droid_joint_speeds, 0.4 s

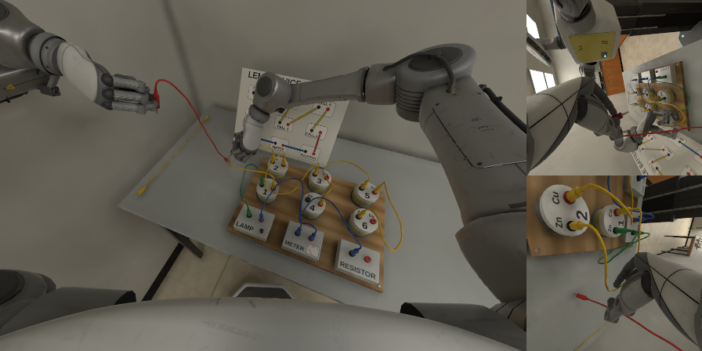R joints 88 30 -100 75 -40 53 11, 588 117 137, 28 68 -67, -89 -8 -45, 12, tips 16 31 122, 18 71 124, 6 47 80, -11 44 71. L joints 41 89 -37 107 -24 70 31, 494 252 378, 48 -70 -53, 82 57 0, 0, tips 18 -41 122, 19 -62 124, 7 -47 72, -11 -46 64. Torso joints 777. Base. Camera 129 5 616, 59 2 -81, 4 -100 0

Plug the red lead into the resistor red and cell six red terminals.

[0.00, 0.01, 0.00, 0.01, 0.00, 0.00, 0.00, 0.88, 0.000, 0.000, 0.000, 0.000, 0.000, 0.000, 0.000, 0.000, 0.000, 0.000, 0.000, 0.000, 0.00, 0.00, 0.00, 0.01, 0.00, -0.01, 0.00, 1.00, 0.000, 0.000, 0.000, 0.000, 0.000, 0.000, 0.000, 0.000, 0.000, 0.000, 0.000, 0.000, 0.000, 0.000, 0.000, 0.000]
